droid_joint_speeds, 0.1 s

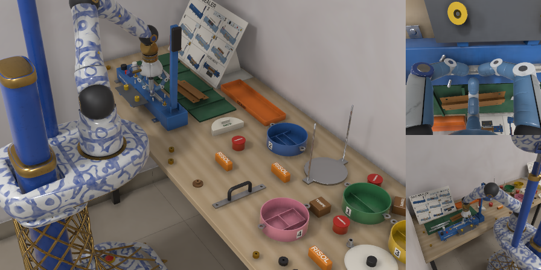R joints -77 44 -46 108 45 45 -53, 400 306 61, 3 3 -100, 51 86 4, 17, tips 0 -16 133, 14 8 133, -14 8 132. Torso joints 530. Base. Camera -443 -1482 1245, 42 70 -58, 86 -52 0

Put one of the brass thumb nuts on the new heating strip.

[-0.19, -0.21, -0.27, -0.04, -0.24, 0.26, 0.44, 0.88, 0.000, 0.000, 0.000, 0.000, 0.000, 0.000, 0.000, 0.000, 0.000, 0.000, 0.000, 0.000, 0.00]
